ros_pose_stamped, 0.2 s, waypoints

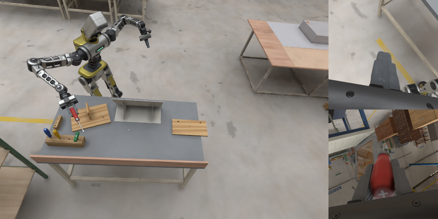R 421 -615 361, 87 -40 -29, 44 89 11, 27. L 366 397 310, 54 -20 -82, -34 -94 0, 0. Base. Camera 1225 -1002 1437, -23 56 -79, 86 49 10
right_pose: {position: {x: 0.4210, y: -0.6152, z: 0.3614}, orientation: {x: 0.216, y: 0.772, z: -0.093, w: 0.591}}
right_gripper: {position: 0.0268}
left_pose: {position: {x: 0.3662, y: 0.3965, z: 0.3097}, orientation: {x: 0.939, y: -0.165, z: 0.297, w: 0.052}}
left_gripper: {position: 0.0000}
base: {forward: 0.0000, left: 0.0000, turn_left: 0.000}

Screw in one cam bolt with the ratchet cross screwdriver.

right_pose: {position: {x: 0.4288, y: -0.6029, z: 0.3461}, orientation: {x: 0.262, y: 0.814, z: -0.077, w: 0.513}}
right_gripper: {position: 0.0000}
left_pose: {position: {x: 0.3661, y: 0.3967, z: 0.3096}, orientation: {x: 0.939, y: -0.165, z: 0.297, w: 0.052}}
left_gripper: {position: 0.0001}
